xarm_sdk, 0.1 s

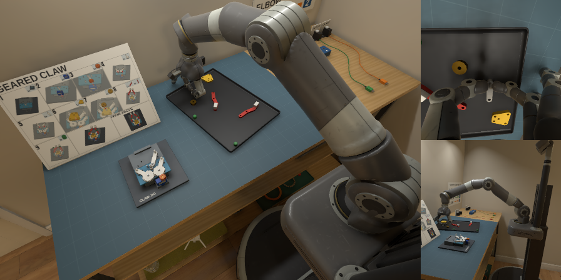R 759 127 812, 7 2 -100, 99 13 7, 6, tips 0 -17 158, 30 106 171, 0 12 160, -30 106 170. Base. Camera 53 415 1474, 53 -27 -80, -50 -87 -4
arm.set_servo_cartesian([759.2, 127.1, 812.2, 175.9, -0.4, 97.8])
arm.set_gripper_position(31)
arm.move_thumb(0.0, -16.6, 158.0)
arm.move_index(30.3, 105.8, 170.6)
arm.move_middle(0.0, 12.3, 160.1)
arm.move_ring(-30.3, 106.2, 170.4)
base.move(0.0, 0.0, 0.0)

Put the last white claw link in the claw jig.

arm.set_servo_cartesian([759.3, 127.2, 824.1, 175.9, -0.4, 97.8])
arm.set_gripper_position(0)
arm.move_thumb(0.0, -8.6, 154.0)
arm.move_index(30.3, 97.8, 174.6)
arm.move_middle(0.0, 0.3, 154.1)
arm.move_ring(-30.3, 98.1, 175.4)
